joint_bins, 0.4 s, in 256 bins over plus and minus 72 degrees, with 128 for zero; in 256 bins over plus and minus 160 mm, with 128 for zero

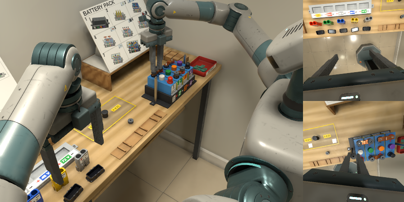R joints 102 51 -88 98 -80 100 -108, 604 -325 179, -1 1 -100, -39 -92 -1, 23. L joints 124 56 -92 120 -60 102 -113, 451 287 292, 0 0 -100, 0 -100 0, 128. Torso joints 618. Base. Camera 81 565 803, 41 -67 -62, -85 -53 0

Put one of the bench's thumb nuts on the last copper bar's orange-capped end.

128 136 126 112 124 130 67 0 128 128 128 128 128 128 128 255 127 128 128 128
